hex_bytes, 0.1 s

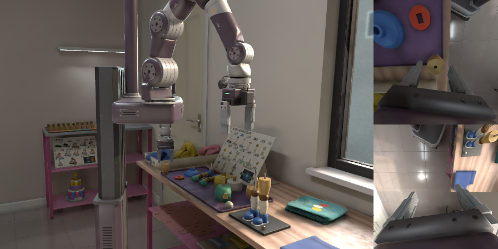R 157 165 1012, 0 100 0, 78 0 63, 94. L -122 517 1953, 0 100 0, -97 0 -26, 64. Base. Camera 606, 0 15 99, 100 -1 0

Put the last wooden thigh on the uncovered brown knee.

8008008008008008000007FF7FB88C800800800512800800800
